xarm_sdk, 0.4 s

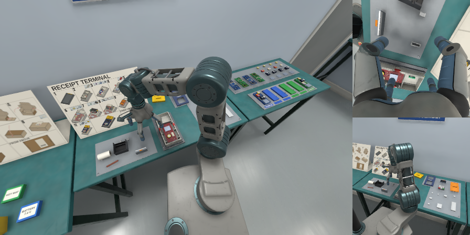R 388 298 75, 0 0 -100, 99 -14 0, 147, tips 0 -83 158, 84 0 158, 0 83 158, -84 0 158. Base. Camera 13 159 636, 59 -4 -81, -6 -100 0
arm.set_servo_cartesian([387.5, 298.0, 75.5, 179.9, 0.3, 81.7])
arm.set_gripper_position(781)
arm.move_thumb(0.0, -83.0, 158.2)
arm.move_index(83.9, 0.0, 158.5)
arm.move_middle(0.0, 83.4, 158.4)
arm.move_ring(-83.6, 0.0, 158.3)
base.move(0.0, 0.0, 0.0)

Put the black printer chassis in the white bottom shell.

arm.set_servo_cartesian([364.9, 326.7, 75.2, 179.9, -0.1, 67.6])
arm.set_gripper_position(630)
arm.move_thumb(0.0, -66.5, 157.6)
arm.move_index(70.2, 0.0, 158.0)
arm.move_middle(0.0, 68.7, 157.9)
arm.move_ring(-69.0, 0.0, 157.9)
